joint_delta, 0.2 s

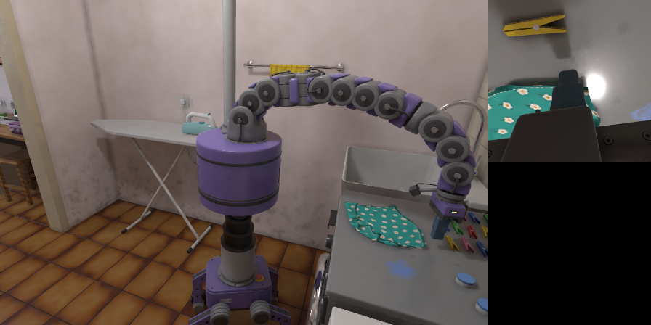R joints 25 28 10 7 -2 23 -24, 567 -430 896, 0 0 -100, -33 -94 0, 0. Torso joints 184. Base. Camera -91 -1059 1401, 10 92 -37, 99 -10 1

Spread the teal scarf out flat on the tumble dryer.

R485470491550468463559500 B500500501
